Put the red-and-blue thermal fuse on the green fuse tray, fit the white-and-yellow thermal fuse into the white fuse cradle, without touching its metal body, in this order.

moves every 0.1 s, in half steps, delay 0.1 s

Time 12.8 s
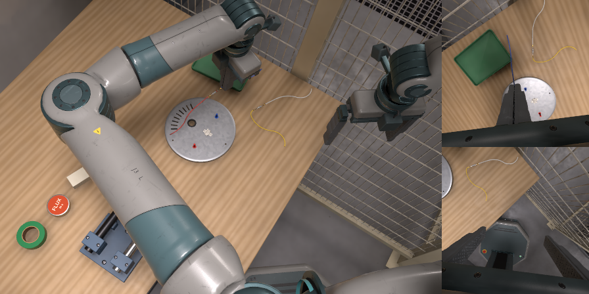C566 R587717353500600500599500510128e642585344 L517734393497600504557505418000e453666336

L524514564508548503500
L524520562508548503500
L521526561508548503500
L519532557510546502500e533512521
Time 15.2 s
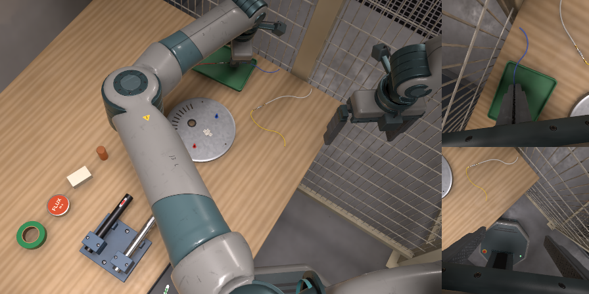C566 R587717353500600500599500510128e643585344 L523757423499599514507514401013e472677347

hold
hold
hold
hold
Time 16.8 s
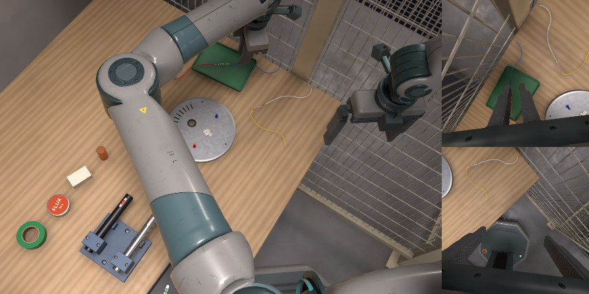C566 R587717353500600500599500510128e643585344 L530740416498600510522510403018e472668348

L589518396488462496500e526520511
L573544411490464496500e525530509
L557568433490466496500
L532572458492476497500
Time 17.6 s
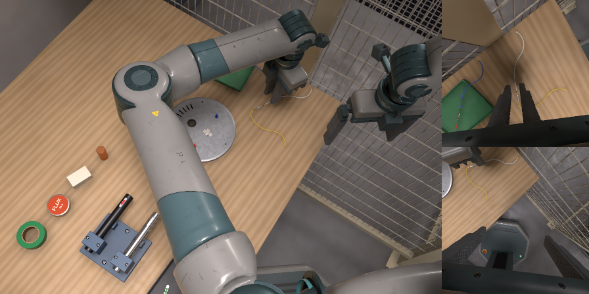C566 R587717353500600500599500510128e642585344 L547752395500600500552500415018e477677349

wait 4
L499498498
hold
hold
L499506498
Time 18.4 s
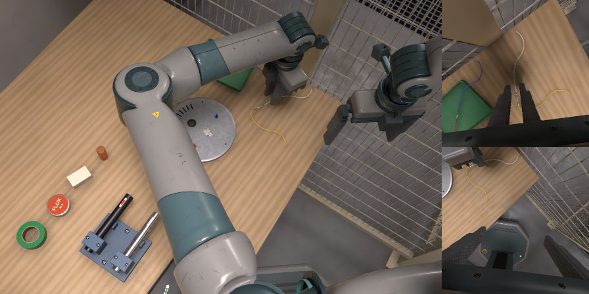C566 R587717353500600500599500510128e642585344 L547753395500600500552500415018e476677349

L497516499
L497524499
L499526498
L501522497
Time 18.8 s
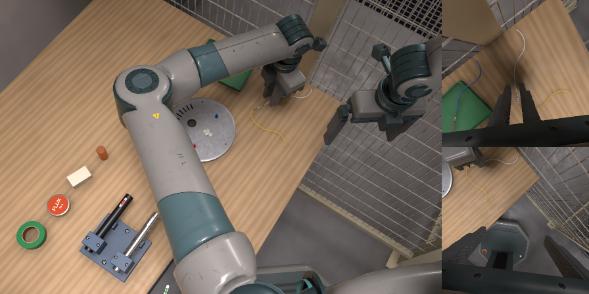C566 R587717353500600500599500510128e642585344 L547756395500600500552500415018e476678349

L501518497
hold
hold
hold
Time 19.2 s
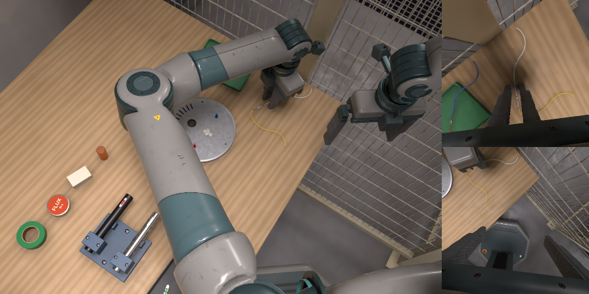C566 R587717353500600500599500510128e642585344 L547758395500600500552500415018e477680349

hold
hold
L501500497500500500482
hold
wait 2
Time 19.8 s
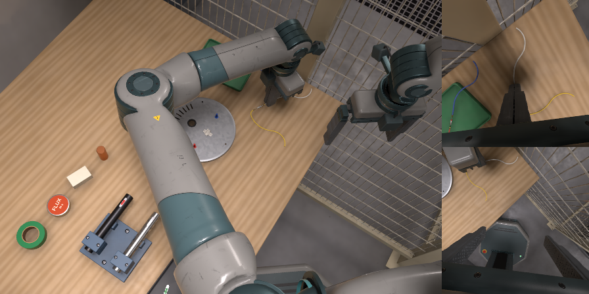C566 R587717353500600500599500510128e642585344 L547758395500600500552500415000e477681349

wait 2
L499494498
L499482498
L500462500
L502444499
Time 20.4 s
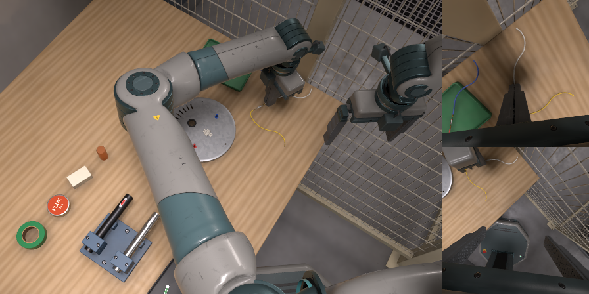C566 R587717353500600500599500510128e642585344 L547757395500600500552500415000e476680349

L501440497
L501448497
L501464497
hold
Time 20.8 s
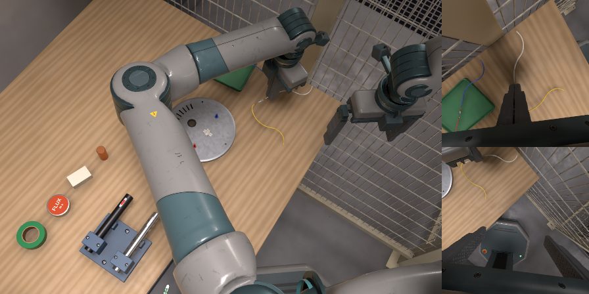C566 R587717353500600500599500510128e642585344 L547748395500600500552500415000e476675349

hold
hold
hold
hold
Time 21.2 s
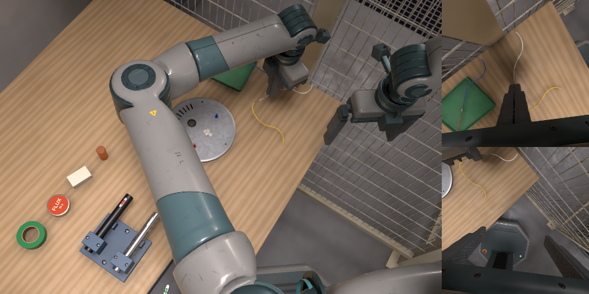C566 R587717353500600500599500510128e642585344 L547748395500600500552500415000e476675349

hold
L491498489500496500500
L479498476500490500500
L455498454500480500500
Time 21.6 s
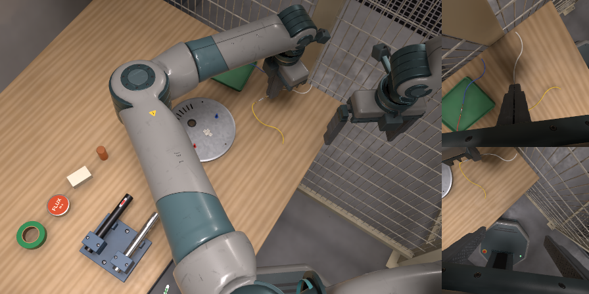C566 R587717353500600500599500510128e642585344 L546748395500600500553500415000e475675349

L434498434500470500500e424500458
L415498416500462500500e404500442
L405500407500458500500e398500432
L396500411500456500500e393502421
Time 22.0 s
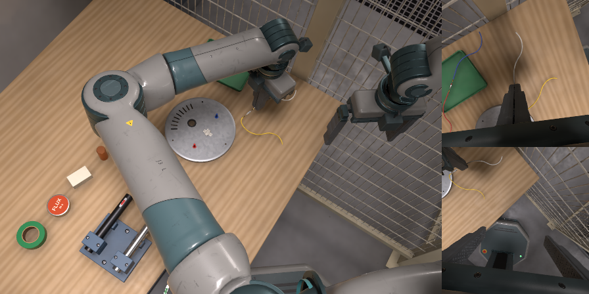C566 R587717353500600500599500510128e643585344 L534747383500600501568501427000e460675340

L391504424498456501500e399498419
L394506459497462499500e418500428
L406510493497470499500
L432514513498480501500
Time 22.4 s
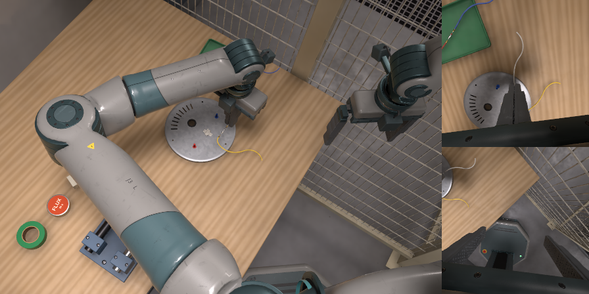C566 R587717352500600500599500510128e643585344 L517749374501600500582500443000e446675328

L455518517
L477522512
L491522504
L497516499
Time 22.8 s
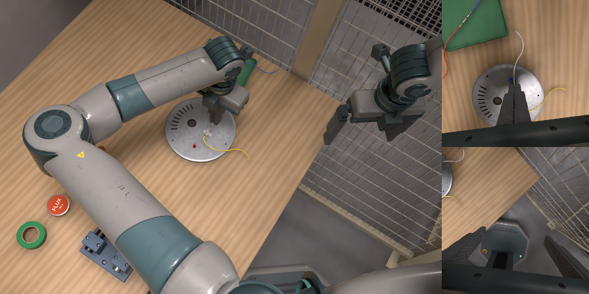C566 R587717353500600500599500510128e643585344 L511752377500600500585500447000e444676326

hold
L502502499
hold
L502498499
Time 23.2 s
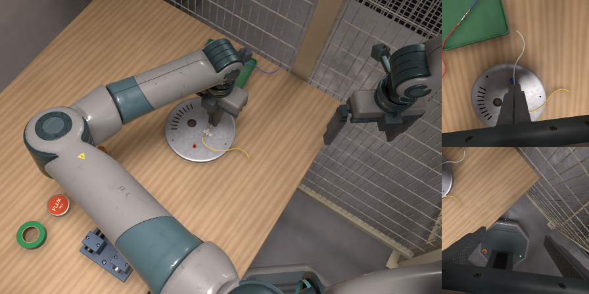C566 R587717353500600500599500510128e643585344 L511753377500600500585500447000e444677326

hold
hold
L502502499
L504506498500502500500
L504510498
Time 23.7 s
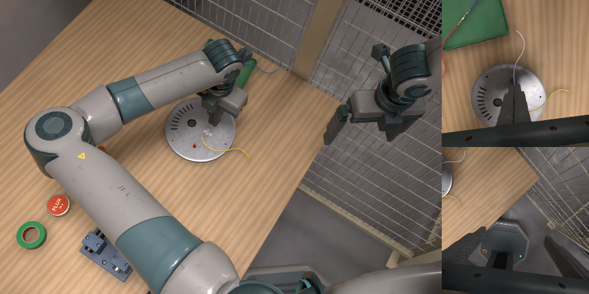C566 R587717353500600500599500510128e643585344 L511754377500600500585500447000e444677326

L504510498
L501508497
hold
L501500497
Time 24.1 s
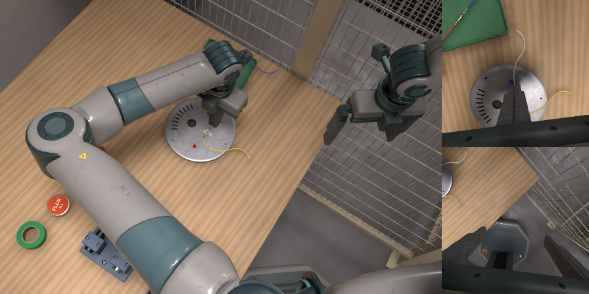C566 R587717353500600500599500510128e643585344 L511756377500600500585500447000e444678326

hold
hold
hold
hold
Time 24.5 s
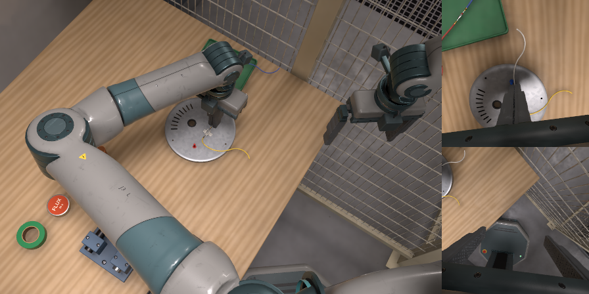C566 R587717353500600500599500510128e643585344 L511756377500600500585500447000e444678326

L504498498
hold
hold
hold
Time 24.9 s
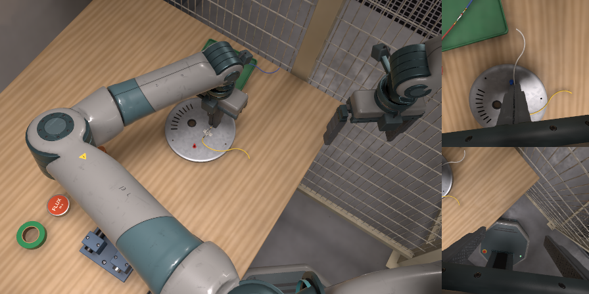C566 R587717353500600500599500510128e643585344 L511756377500600500584500447000e444678326

hold
hold
L504496498500500500518
hold
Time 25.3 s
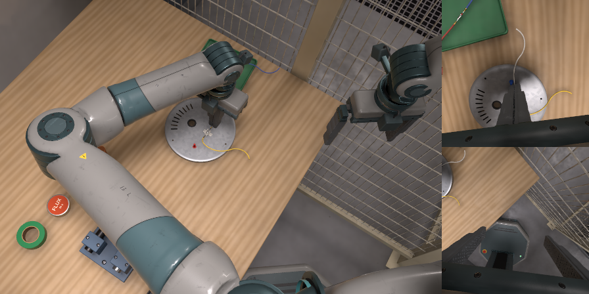C566 R587717353500600500599500510128e643585344 L511756377500600500585500447000e444678326

hold
L501498497
hold
hold
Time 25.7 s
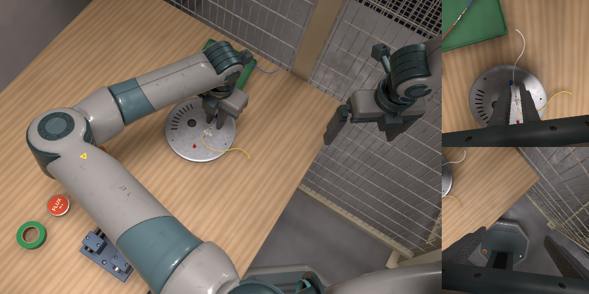C566 R587717353500600500599500510128e643585344 L511756377500600500585500447018e444678326

hold
L502490499
L502480499
L502460499
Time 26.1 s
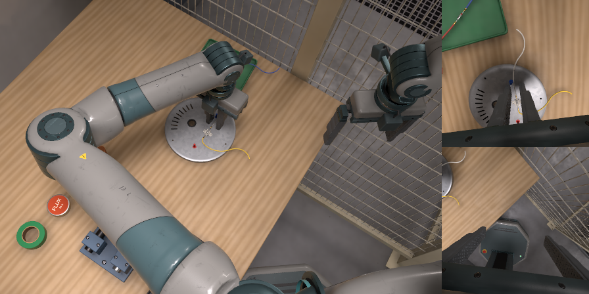C566 R587717353500600500599500510128e643585344 L511755377500600500585500447018e444678326

L502440499
L501414497
L503394497
L501384497e499442507
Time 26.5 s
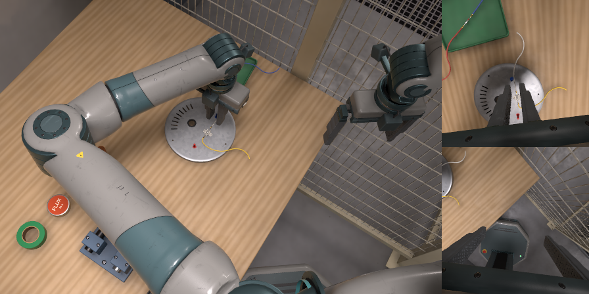C566 R587717353500600500599500510128e643585344 L511748377500600500585500447018e444674326

L503386497e499438507
L502408499
L502434499
L504462498
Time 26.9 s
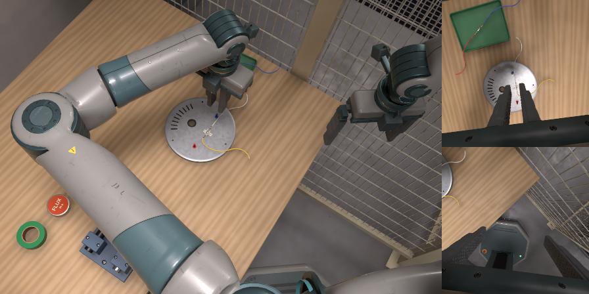C566 R587717352500600500599500510128e643585344 L511730377500600500585500447018e443665327

L503480497
L503492497
hold
hold
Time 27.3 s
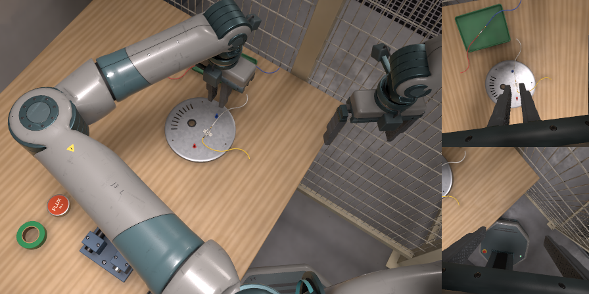C566 R587717353500600500599500510128e643585344 L511726377500600500585500447018e443663327

hold
hold
hold
hold
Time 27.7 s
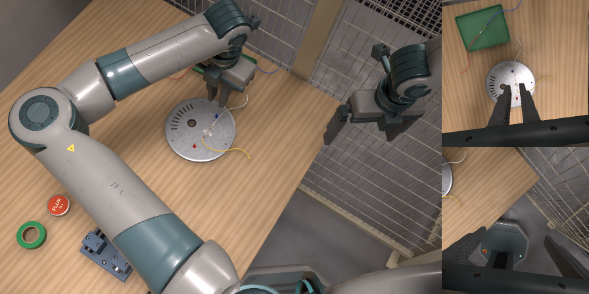C566 R587717353500600500599500510128e643585344 L511726377500600500585500447018e443663327

hold
hold
hold
hold
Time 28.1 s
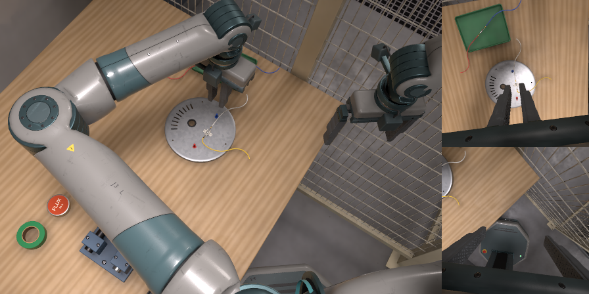C566 R587717353500600500599500510128e643585344 L511726377500600500585500447018e443663327

done
